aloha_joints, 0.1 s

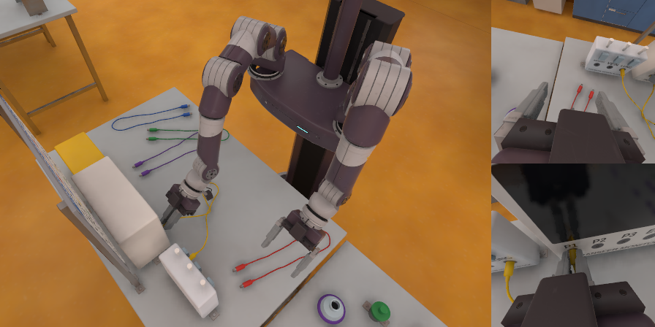R joints -21 57 30 73 31 -33 -13, 624 -43 71, 77 -1 -64, -2 -100 0, 14. L joints 23 21 37 116 -25 -43 3, 477 293 183, 74 0 -68, 0 -100 0, 94. Torso joints 775. Base. Camera 745 423 966, -42 -42 -80, -73 68 2
[0.395, 0.365, 0.650, 2.032, -0.434, -0.745, 0.058, 1.00, -0.361, 0.996, 0.522, 1.280, 0.549, -0.570, -0.226, 0.14, 0.775, 0.000, 0.000, 0.000]

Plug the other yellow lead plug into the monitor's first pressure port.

[0.353, 0.425, 0.685, 1.988, -0.378, -0.789, 0.028, 0.57, -0.363, 0.986, 0.526, 1.290, 0.549, -0.572, -0.225, 0.29, 0.775, 0.000, 0.000, 0.000]
